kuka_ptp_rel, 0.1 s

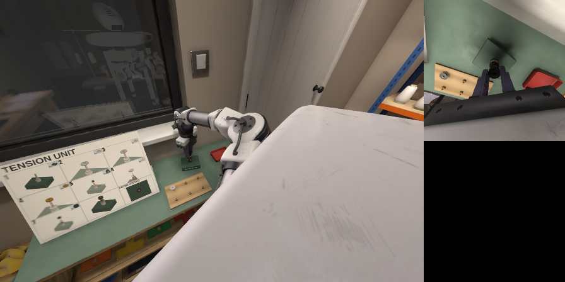R joints 81 112 -112 82 -64 73 159, 669 -404 93, 0 0 -100, 23 -97 0, 24. Torso joints 606. Base. Camera 225 -66 609, 50 -60 -62, -76 -64 0

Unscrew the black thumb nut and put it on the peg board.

PTP_REL {A1 0.04, A2 -0.09, A3 0.12, A4 -0.02, A5 -0.13, A6 0.08, A7 -0.95}
GRIP(18.6)
